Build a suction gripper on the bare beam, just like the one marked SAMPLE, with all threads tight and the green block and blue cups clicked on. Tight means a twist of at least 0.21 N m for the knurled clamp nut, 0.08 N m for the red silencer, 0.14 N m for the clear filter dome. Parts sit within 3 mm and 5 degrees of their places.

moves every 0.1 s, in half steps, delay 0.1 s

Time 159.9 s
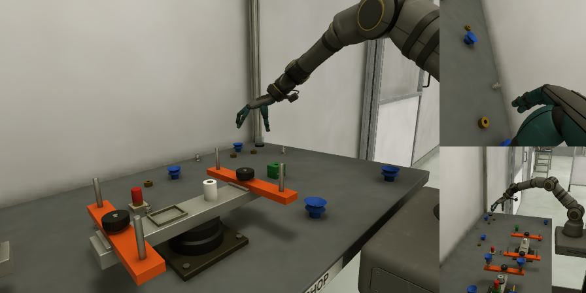C514 R526534464485597518403482517081t512491604i518587605m504588605e579472381

R532518620509560505500
R532518617509560505500
R530518613508560503500
R528520606508558503500
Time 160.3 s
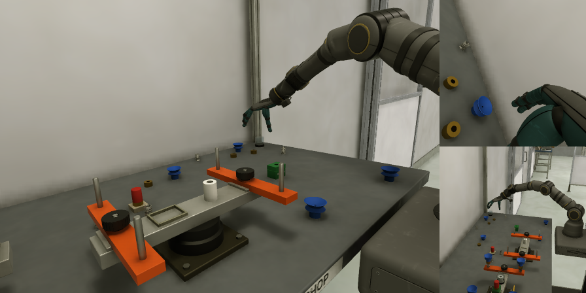C514 R532537483490596526414479546081t512491604i518587605m504588605e577481387

R522522591506552502500
R517522572507542501500
R509522550507530501500
R504518531504518501500
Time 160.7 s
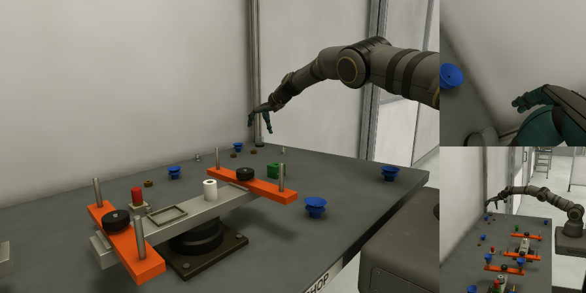C514 R536541496497595530428477566081t512491604i518587605m504588605e575493391

R500512516
R501506506502504501500
hold
hold
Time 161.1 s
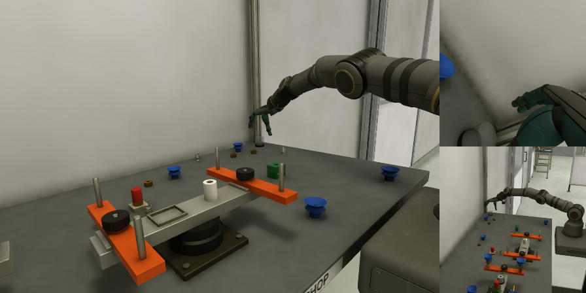C514 R536543498498595531431476568081t512491604i518587605m504588605e575496392

hold
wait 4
R500498497
hold
hold
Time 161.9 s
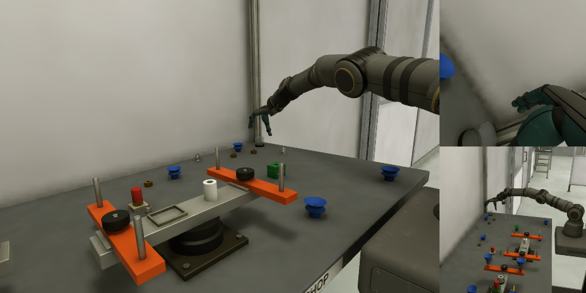C514 R536542498498595531431476568081t512491604i518587605m504588605e575495391

hold
hold
R497518500t500506501i500494501m500495500
R496538499t500512501i500489501m500489500
R496550499i500488500m500489500
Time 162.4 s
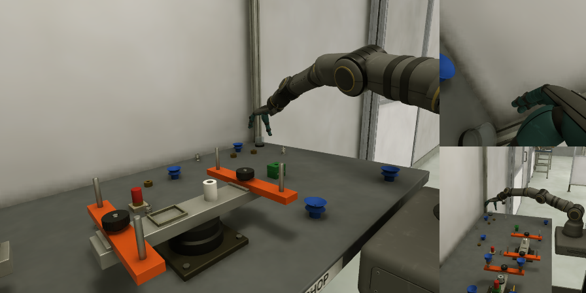C514 R536543498498595531431476568079t512493604i518584606m504586605e575496392

R497548500t500510500i500491500m500489500
R500534500t500506499i500491500m500488500
Rt500509500i500490500m500488500
R500508500t500509500i500490500m500488500
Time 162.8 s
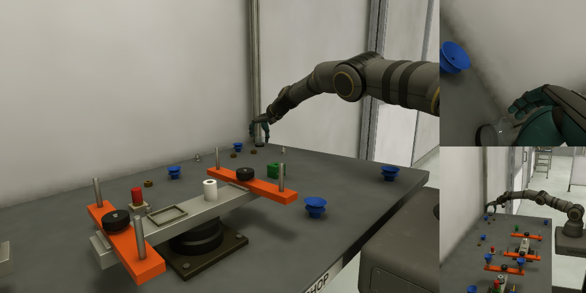C514 R535551498498595531431476568052t512506605i518570606m504571606e575498392

Rt500510500i500490500m500489500
Rt500509500m500494500
Rt500500499i500496499m500498499
Rt501504499i499495499m500497499
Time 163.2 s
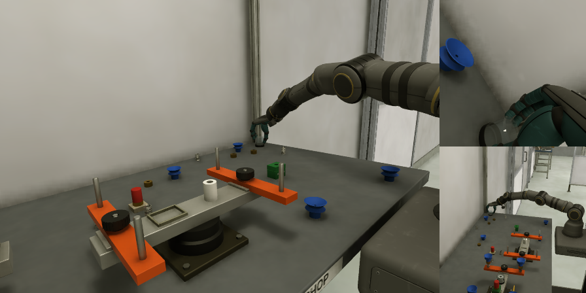C514 R535551498498595531431476568033t512515605i518560606m504560606e575499392

Rt501510498i499492498m500495498
Rt501508499i500495499m500497499
R501496498t500510499i500494499m500496500
R499484494500498500500i500494499m500496500
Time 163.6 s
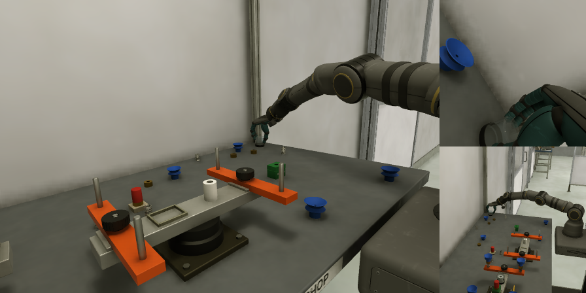C514 R535551498498595531431476568031t513515604i518558605m504559605e575499392

R496468482500494500500
R489454453500486500500i500493499e492418471
R479446417500476500500
R470448387500466500500t501511498m500496499
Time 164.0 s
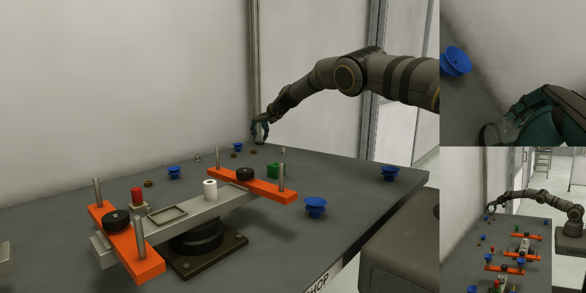C514 R534547494496595531428475565031t512515605i518557606m504558606e574488389

R466452366500458500500t501513497i499493498m500495498
R462456358498454499500t501514497
R462460355498454499500i499492498
R462462355498454499500
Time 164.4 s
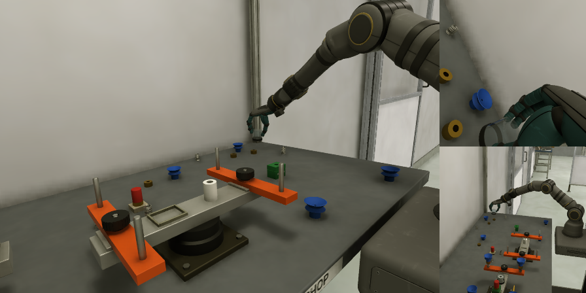C514 R529539473490595531416475548030t512515604i518557605m504558605e579469378

R463464356498454499500t501515498
R463464356497454500500
R462464358497454500500
R462464358497454500500t501514498
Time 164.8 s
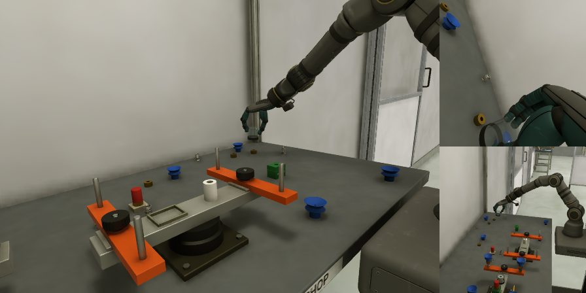C514 R522533450483595527406476526030t512515605i518557606m504558605e583458368

R464462359498454499500t500512498
R462462358498454499500t500511498i500493498m500496499
R464464359498454499500t500510498i500494498
R462464358497456500500
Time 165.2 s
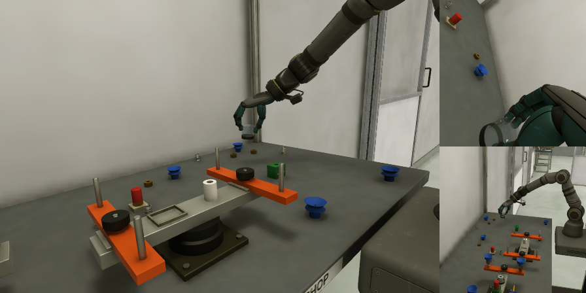C514 R516527427477595522403476501030t512515605i518557605m504558605e586452357

R464464359497454500500t501511498
R462464358497454500500t501514497i500493498
R462464361498454499500t501515497i500492498m500495498
R461464359498454499500
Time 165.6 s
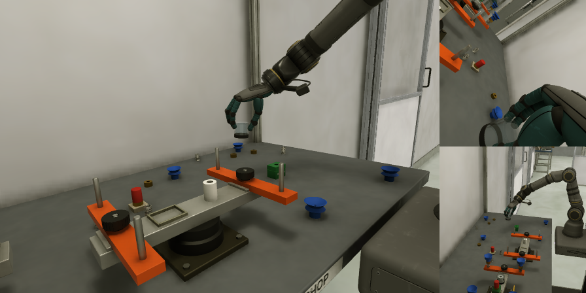C514 R510522404472595515406476477030t512515604i518557605m503558605e588448347

R462462361498456499500i499492498
R462462361498456499500
R462464361498454499500
R462466361499454502500
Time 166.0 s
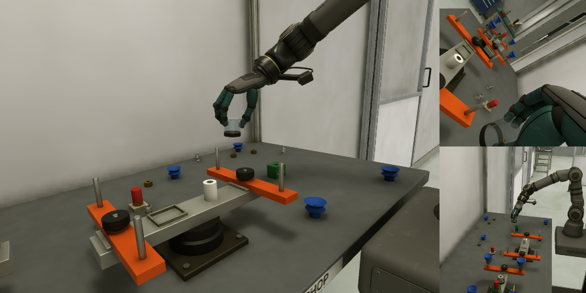C514 R504516381470595508414476455030t512515604i518557605m503558605e590447339

R461474362499454502500
R462494365499456502500t501512498i500493499m500496499
R466520376498460499500t501511498i500494499
R473548405498470499500
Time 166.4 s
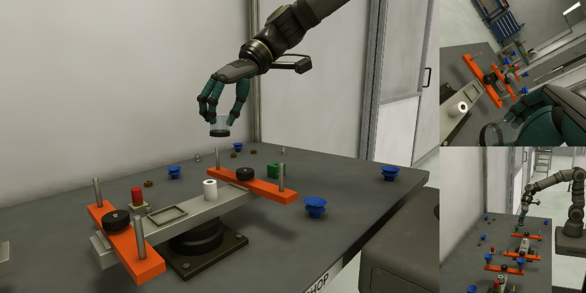C514 R497512358468595500428476435030t512515604i518557605m503558605e590447337

R484566436498480499500t500511498
R492564468499488502500t500510498
R498550486
R500528497
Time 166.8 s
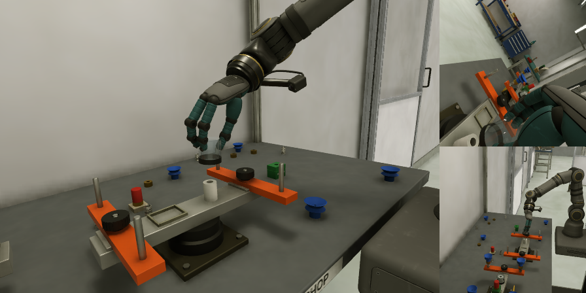C514 R494522347469595496436476427030t512515604i518557605m503558605e586448340

R500512500500500500500
hold
hold
hold
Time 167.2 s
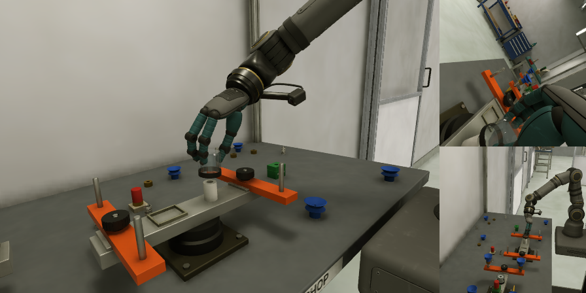C514 R494525346469595496437476426030t512515604i518557605m503558605e585448341

hold
hold
R500500503
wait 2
R502504501
R500508500
R500512500
R500514500
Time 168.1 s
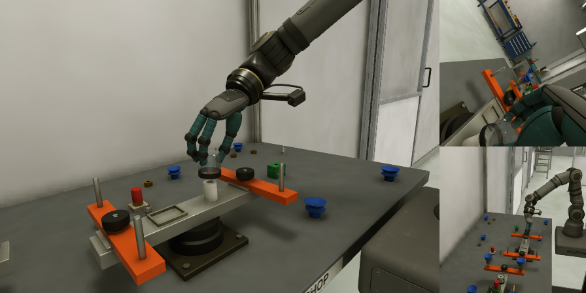C514 R494525346469595496437476426030t512515604i518557605m503558605e585448341

R502524501
R502532501
R502538501
R500538500
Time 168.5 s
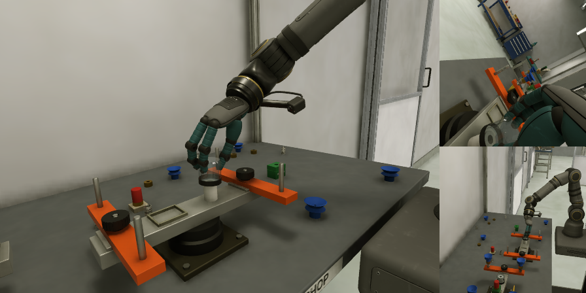C514 R494529346469595496437476426030t512515604i518557605m503558605e583449343

R502532501
R502522501
R500512503
hold
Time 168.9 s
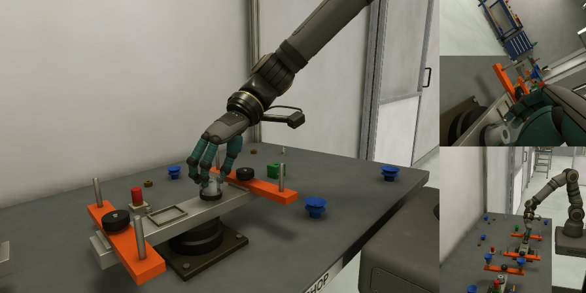C514 R494535346469595496437476426030t511515604i518557606m503559605e581449345

R502502501t501511498i499493498m501494498
Rt502512498i499492498
Rt502514498i499491498m501493498
hold
R502502501500508500500
R502502501500520500500t502513498
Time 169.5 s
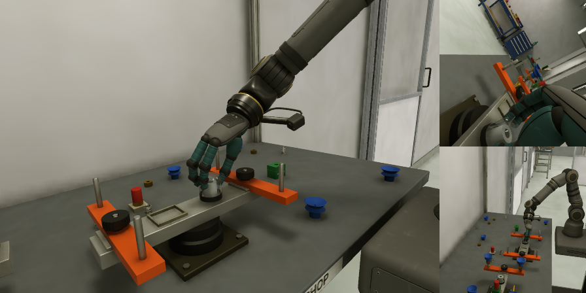C514 R494535346469595496437476427030t512516604i517558606m504559605e581449345

R501502498500532500500
R500502500500540500500
R501502498500542500500
R502502501500544500500
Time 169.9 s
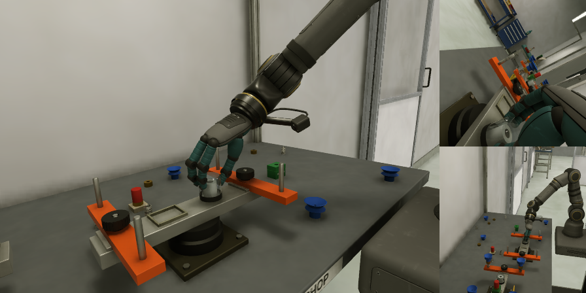C514 R494535346469595501425476438030t511516604i517557606m504559606e585448341

R502502501498536499500
hold
R503502502
R503502502499504502500
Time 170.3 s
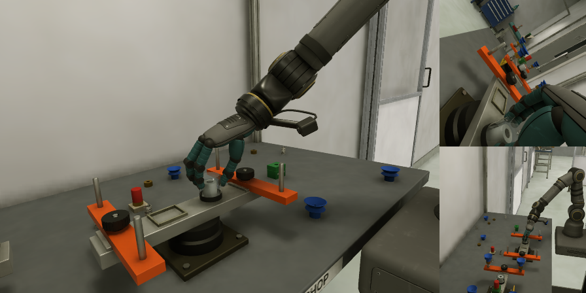C514 R494535346470595507415476453030t511516604i518558606m504559606e587447338

Rt504513498
hold
hold
Rt503509499i500492498m500494498
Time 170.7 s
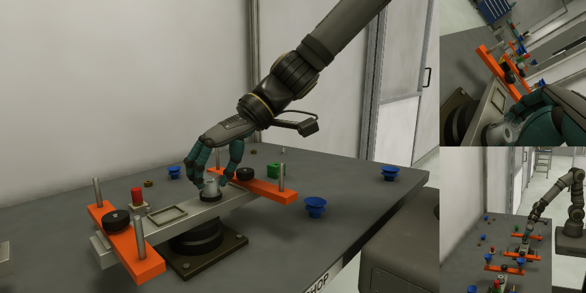C514 R494535346469595507415476454030t511516604i518558606m504559606e587447337

Rt501503500i500497500m500498500
Rt500499500i500501500m500501500
R502502501500498497500t500499500i500501500m500501500
R502500501498498493500t500498500i500502500m500502500
R499500502497496488500t500497500i500502500m500502500
R496496502494492475500t500494500i500507499m500506499
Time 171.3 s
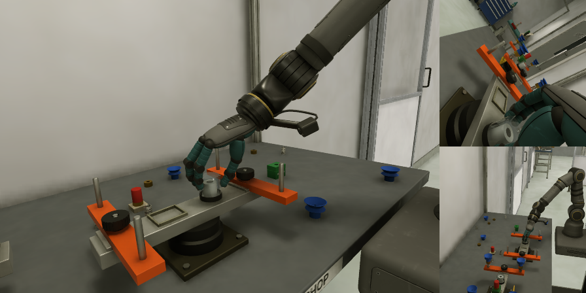C514 R494535346472596506415478453035t511514604i518561606m504563606e587447338

R495496503493490464500t501496500i500507499
R493494505494490459500t501499500
R494498508494492462500t501501500i500502500m500501500
R497498508495496471500t501501500
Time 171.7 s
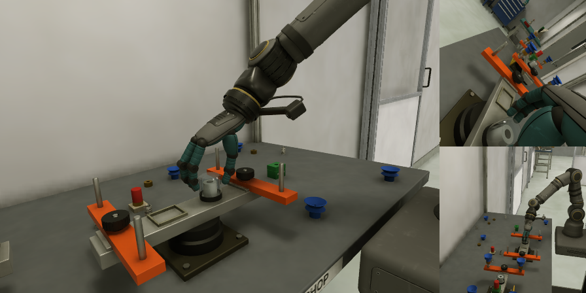C514 R494534346491600501415493448044t512511604i518568605m504568605e582448341

R498500506498490480500
R500498503500458487500
R502498504501418496500
R502500504501384498500
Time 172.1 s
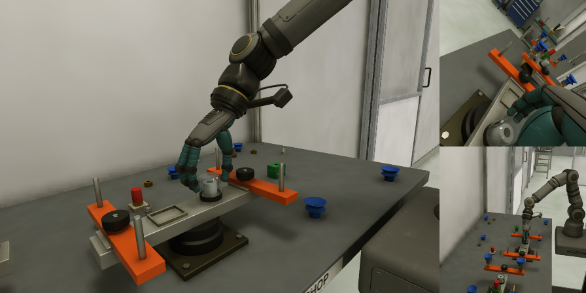C514 R494534346500600501425501434043t512511604i518568605m504567605e577451346

R501500506500370500500
R502500504500366500500
R502500504498366499500
R502500504498368499500e413572526
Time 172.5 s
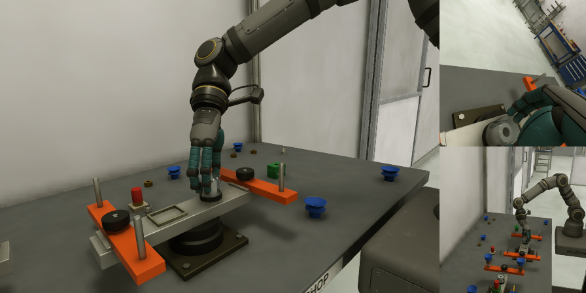C514 R494534347500600501490501401043t512511604i518568605m504567605e565460356

R502500504498368499500
R500500503500368500500
R500500503500370500500
R500500503500390500500
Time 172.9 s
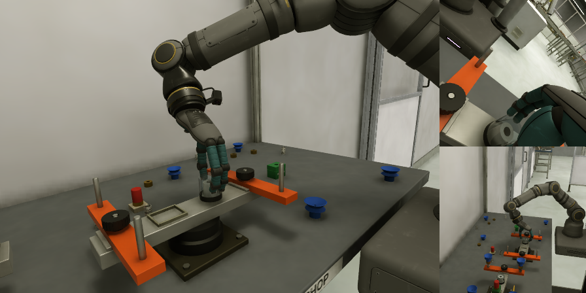C514 R494535347499600500560501420043t512511604i518568605m504567605e552471356

R500498500501416498500
R500498500501448498500
hold
hold
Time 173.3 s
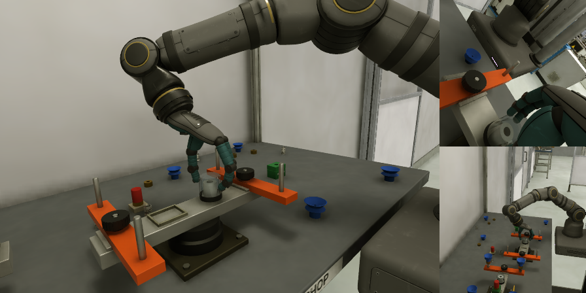C514 R494534347500600500585500448043t512511604i518568605m504567605e547476353

hold
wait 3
R503498500
hold
hold
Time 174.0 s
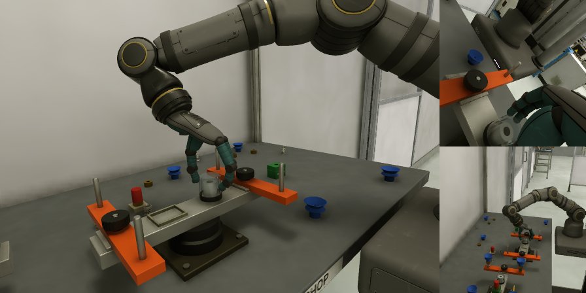C514 R494534347500600500586500449043t512511604i518568605m504567605e547476353

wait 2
R503500502t500505500i500495500m500495500
hold
Ri500495500m500495500
Rt500504500i500495500m500495500
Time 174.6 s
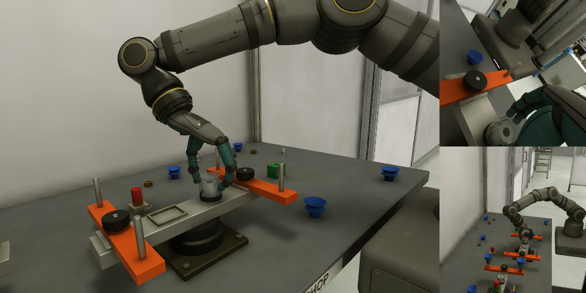C514 R494535347500600500586500449036t512515604i518563605m504563605e547475353

Rt500504500i500495500m500495500
R502498501500502500500t500501500i500499500m500499500
R502498501500506500500t501505499i500497499m500499499
R502498501499516502500t501511498i500494499m500498499
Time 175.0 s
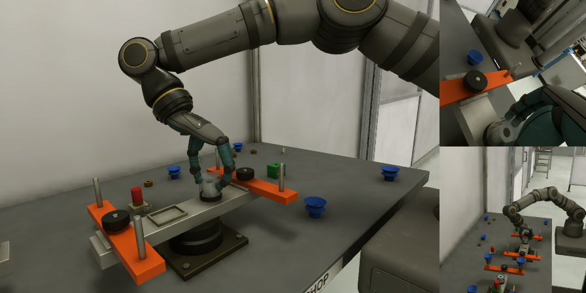C514 R494535347500600500586500448032t512516605i518560606m504561606e547475353

R502500501499550502500t501513497i499493498m500496498
R503498500499588502500
R503498500500620500500t501513497i499492498m500494498
R503498500500632500500m500494499
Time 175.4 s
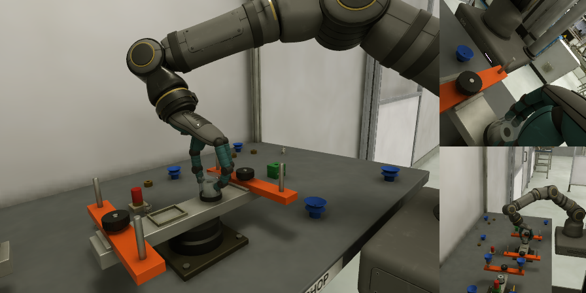C514 R494535347499600500567501425029t512518604i518559605m504560605e552471357

R501498498500636500500
R501498498498638499500m500495499
R501498498497638500500
R500498500499638502500
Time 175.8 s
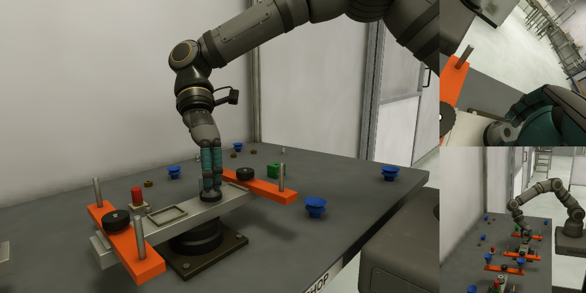C514 R494535347500600501497501400029t512517604i518559605m503559605e565460356

R500498500500636500500
R500498500500636500500
R500498500500636500500
R500498503500634500500
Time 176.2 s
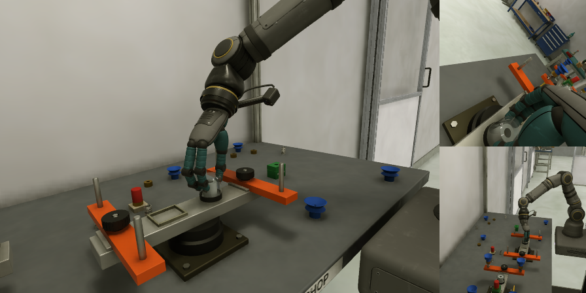C514 R494535346501600500428501431029t512517604i517558605m503560605e578450345

R500498503502614501500
R500498503502592501500
R502498501502574501500
R502498501500568500500
